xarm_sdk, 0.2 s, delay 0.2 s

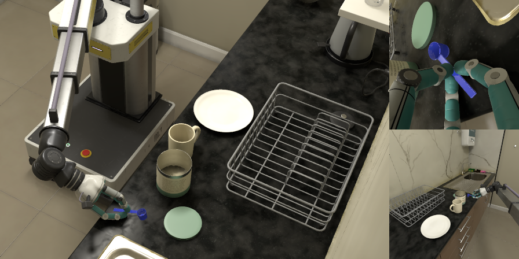R 721 598 15, -20 82 -53, 13 -52 -84, 5, tips 0 -10 145, 11 3 146, -11 3 146. Camera 1471 1120 1344, -62 -27 -73, -46 88 6
arm.set_servo_cartesian([721.2, 597.6, 14.9, -122.3, -0.2, 14.1])
arm.set_gripper_position(31)
arm.move_thumb(0.0, -9.5, 145.5)
arm.move_index(10.6, 2.6, 146.2)
arm.move_middle(-11.1, 2.6, 145.9)

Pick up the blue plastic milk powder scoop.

arm.set_servo_cartesian([721.2, 597.7, 55.2, -122.4, -0.2, 14.1])
arm.set_gripper_position(0)
arm.move_thumb(0.0, -7.0, 144.4)
arm.move_index(2.1, 0.4, 142.4)
arm.move_middle(-3.7, 1.4, 142.1)
